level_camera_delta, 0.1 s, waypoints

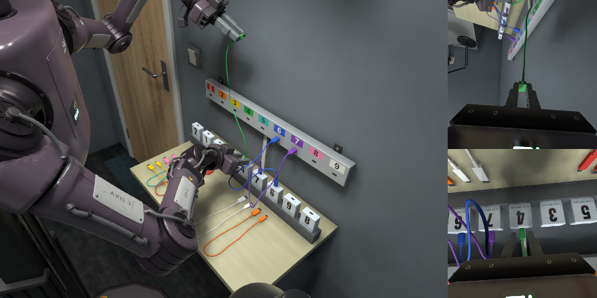R 61 679 775, 68 49 55, -63 0 78, 24. L 34 296 843, 75 55 -35, 48 -10 87, 15. Base. Camera 796, 0 63 77, 100 0 0

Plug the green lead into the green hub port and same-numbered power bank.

R491488492501500500500 L500500500500500500485 B500500500
